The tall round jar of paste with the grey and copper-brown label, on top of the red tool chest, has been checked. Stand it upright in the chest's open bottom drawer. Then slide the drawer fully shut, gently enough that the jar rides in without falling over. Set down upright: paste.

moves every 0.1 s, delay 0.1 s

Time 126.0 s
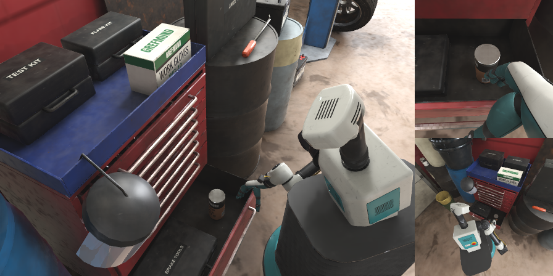C544 R545798448479584449435527571096t515488623i521606624m504607626r487607622l472604602e643719475

R544516471485492491500
R537525475485491491500
R529533478486492491500
R523537482487492492500
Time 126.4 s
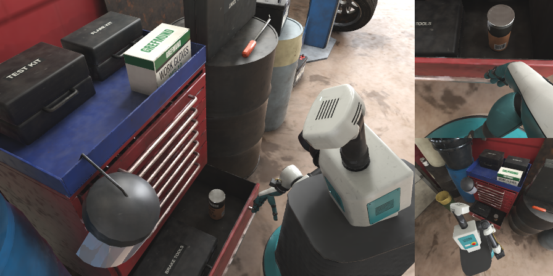C544 R560806437494574433432547557096t515488623i521606624m504607626r487607622l472604602e649718468

R513534489492493495500
R504527496496495499500
R500515500499497500500
hold
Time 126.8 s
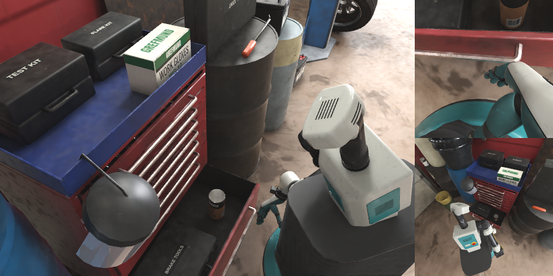C544 R564817434502568427430553548096t515488623i521606624m504607626r487607622l472604602e645723467

R500500500
hold
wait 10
R495500503502500502500
R488501506504500504500
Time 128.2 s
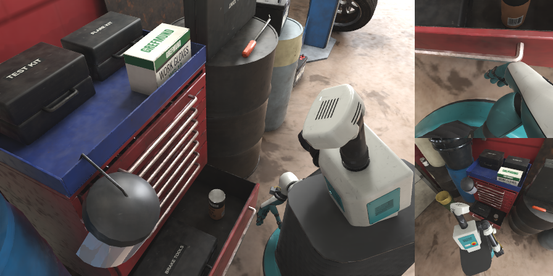C544 R564817434502568427430553548096t515488623i521606624m504607626r487607622l472604602e645723467

R483502508504499505500
R482501508504499504500
R478501510504499505500m501504498
R474501511505499505500m501505498
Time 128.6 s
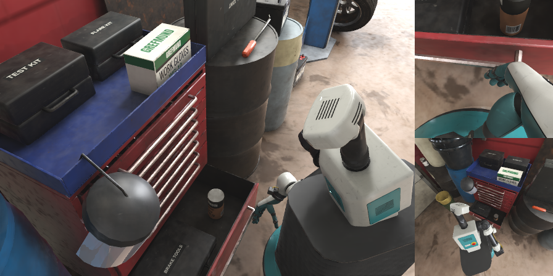C544 R558818437499572431428547551096t515488623i521606624m503602627r487607622l472604602e642726468

R468501515506499505500m502507497
R461501518506499506500m502508498
R457501520507499506500
R455501521507499507500m503510497
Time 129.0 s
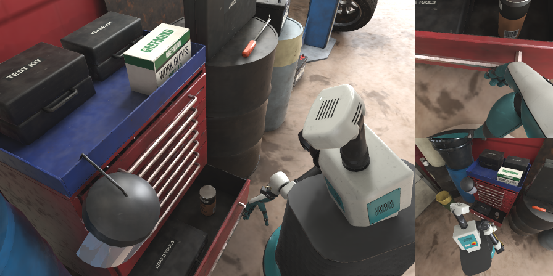C544 R546820444494577436425538554096t515488623i521606624m503602626r487607622l472604602e633731473

R455500522507500506500m503509497
R455500522507500506500m503509497
R454500522506500505500
R454500521506500505500m502508498
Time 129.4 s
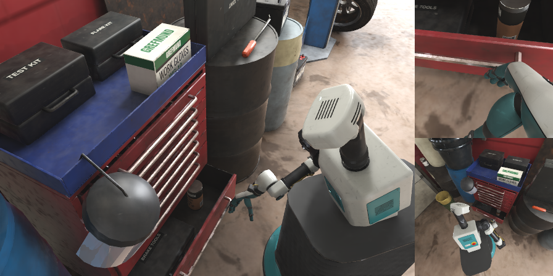C544 R529821452488582443423529557096t515488623i521606624m504605625r487607622l472604602e622736477

R455499521506501505500
R456499521506501505500
R457499521505501505500
R459499520505501504500
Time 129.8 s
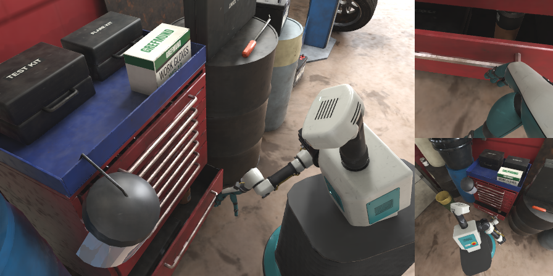C544 R512822460483584449423521560096t515488623i521606624m504607625r487607622l472604602e610740479

R463498517505501504500m501506499
R468498515504501503500
R474498512503501503500
R479498510503501502500m501503499
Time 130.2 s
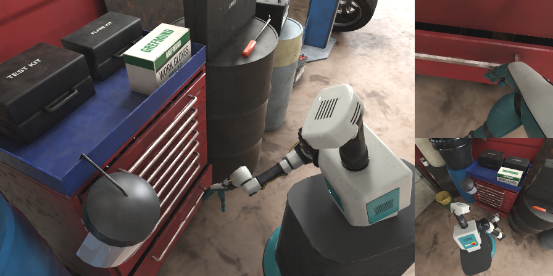C544 R499823467479586453423515562096t515488623i521606624m504609625r487607622l472604602e600744478

R484498508502501502500
R488498506502500502500m501502499
R490498505
R489498504501500501500
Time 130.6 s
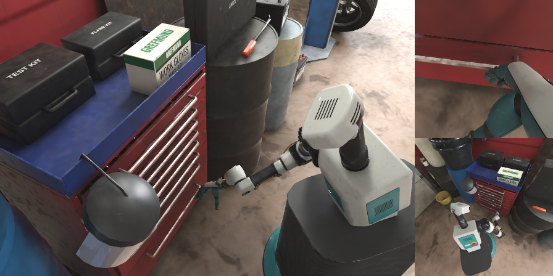C544 R494823470476587456424512564096t515488623i521606624m504601627r487607622l472604602e597745478

Rm501513497
Rm501518496
R494499501i501505498m502522495
Rm502524494
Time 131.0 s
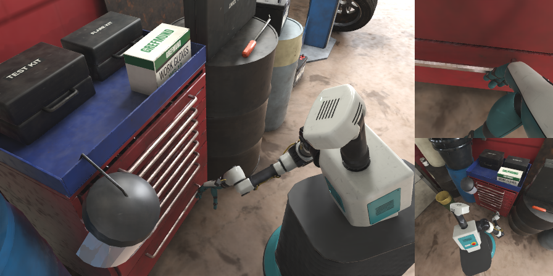C544 R492823471474587458426510566095t515488623i520602625m503594627r487607622l472604602e597745477

Ri501506498m502526493
Ri502507497m502528492
Ri502508497m503530491
R500496499498496499500i502508497m503531490
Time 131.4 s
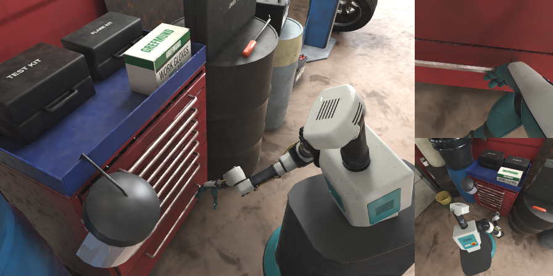C544 R493823470474587458426510566096t515488623i520602625m504596627r487607622l472604602e597746476

R508493495497495498500i502509497m503533489
R519489491497495497500i501505498m502531489
R529484487496495497500i500498501
R537483483496495497500i499496502
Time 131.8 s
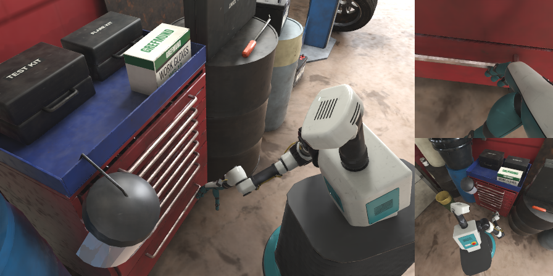C544 R497821468478586455424514564096t515488623i522610622m505622620r487607622l472604602e602742480

R541486481495496496500m499490504
R540487481496496496500m498482507
R538488482496497497500m498480508
R530489485496497498500m499487504
